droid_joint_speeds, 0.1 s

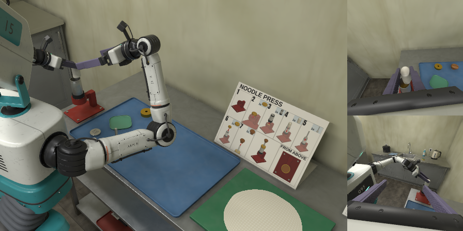R joints 77 28 -17 99 -64 95 -8, 387 -59 1282, -7 91 -40, 100 4 -9, 128. L joints 94 64 -79 123 -126 68 58, 579 242 1086, 82 -9 -56, -11 -99 0, 33. Torso joints 331. Base. Camera -464 -866 1880, 70 39 -60, 48 -88 0

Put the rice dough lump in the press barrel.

[0.00, 0.00, 0.00, 0.00, 0.00, 0.00, 0.00, 0.00, -0.09, 0.08, -0.02, 0.04, -0.12, -0.04, 0.09, 0.76, 0.000, 0.000, 0.000, 0.00]
